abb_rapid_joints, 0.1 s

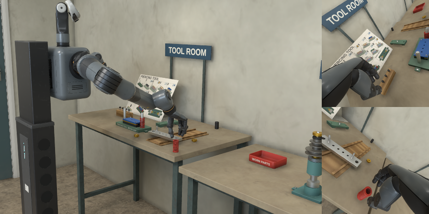R joints -42 80 8 127 41 -36 42, 425 -425 893, 1 0 -100, 100 0 1, 40, tips 17 19 123, 26 75 124, 6 75 124, -13 40 67. L joints 14 56 4 106 69 -79 -10, 570 390 1014, -1 0 -100, -89 46 0, 18, tips 17 -30 123, 25 -64 124, 6 -64 125, -13 -40 67. Torso joints 686. Base. Camera -764 -1735 1393, 63 75 -20, 77 -64 1
T_ROB_R: MoveAbsJ [-41.8,79.9,8.3,127.3,40.6,-36.0,41.8], vmax, fine, tool0;
T_ROB_R: g_MoveTo 39.6;
T_ROB_R: Set_thumb [16.6,18.6,123.2];
T_ROB_R: Set_index [26.1,74.6,124.2];
T_ROB_R: Set_middle [5.6,74.9,124.5];
T_ROB_R: Set_ring [-13.1,40.5,66.6];
T_ROB_L: MoveAbsJ [13.6,56.5,4.1,106.3,68.6,-78.7,-10.0], vmax, fine, tool0;
T_ROB_L: g_MoveTo 17.7;
T_ROB_L: Set_thumb [16.6,-29.9,123.4];
T_ROB_L: Set_index [25.1,-64.1,124.4];
T_ROB_L: Set_middle [5.6,-64.1,124.6];
T_ROB_L: Set_ring [-13.1,-40.1,66.6];
Set_torso [685.7];
Set_base [0.0,0.0,0.0];

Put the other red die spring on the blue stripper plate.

T_ROB_R: MoveAbsJ [-39.1,79.0,4.7,126.6,38.3,-36.1,42.7], vmax, fine, tool0;
T_ROB_R: g_MoveTo 39.7;
T_ROB_R: Set_thumb [16.7,18.5,123.2];
T_ROB_R: Set_index [26.5,74.1,124.2];
T_ROB_R: Set_middle [5.6,74.6,123.9];
T_ROB_R: Set_ring [-13.3,40.5,66.3];
T_ROB_L: Set_thumb [16.8,-30.0,123.4];
T_ROB_L: Set_index [24.5,-63.5,124.4];
T_ROB_L: Set_middle [5.6,-64.2,124.5];
T_ROB_L: Set_ring [-13.2,-40.2,66.0];
Set_base [0.1,0.0,0.0];
